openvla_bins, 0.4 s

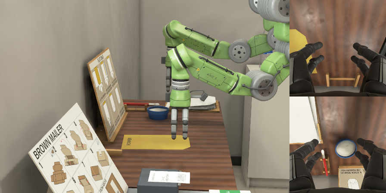R 128 -47 2203, 0 97 24, -11 23 -97, 90, tips 19 -53 146, 18 53 146, -18 53 147, -18 -53 147. L 119 119 1634, 0 97 23, -10 23 -97, 70, tips 18 43 145, 18 -43 145, -18 -43 145, -18 43 145. Base. Camera 617, 0 -97 -24

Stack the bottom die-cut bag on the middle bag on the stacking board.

done
